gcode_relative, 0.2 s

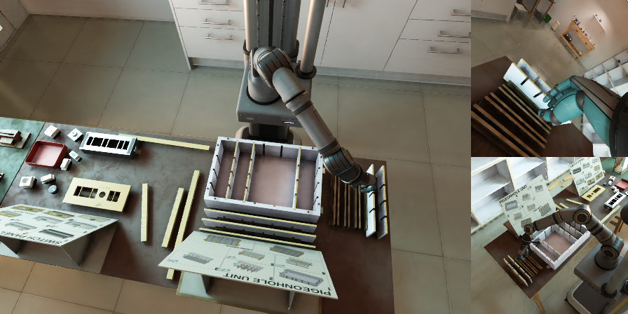R 452 358 131, -1 0 -100, -1 100 0, 14, tips 13 26 104, 17 53 105, 3 53 105. Base. Camera 877 96 1079, -45 -15 -88, -17 98 -8

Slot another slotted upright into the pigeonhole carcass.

G91 G1 X2.3 Y28.8 Z-10.0 A-0.3 B0.2 C0.1 S14.9
